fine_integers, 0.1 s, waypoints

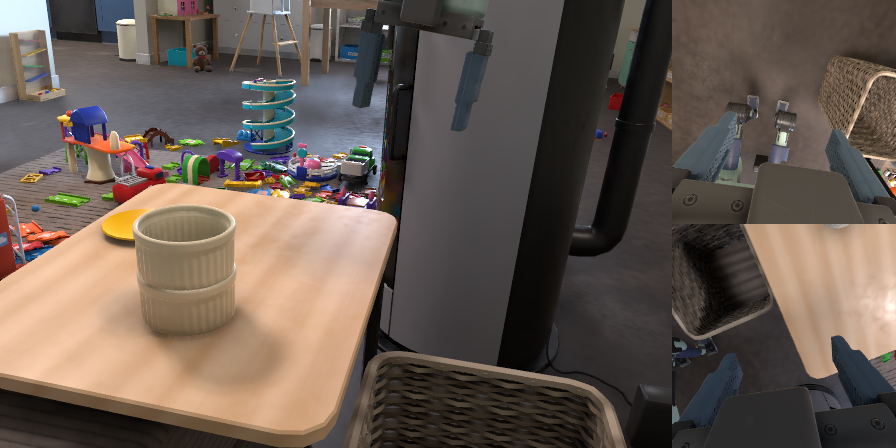R 79 -565 782, 9 -11 -99, -21 -97 9, 94. L 359 -56 848, 0 0 -100, 0 -100 0, 94. Camera 682 -516 902, -90 -18 -39, -21 98 5
7914,-56511,78213,30190,-3088,1482,9400,35904,-5637,84780,31412,1,6,9400

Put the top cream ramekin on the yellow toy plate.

12610,-60306,77439,28770,-6259,3464,9400,35906,-5643,84778,31415,-1,2,9400
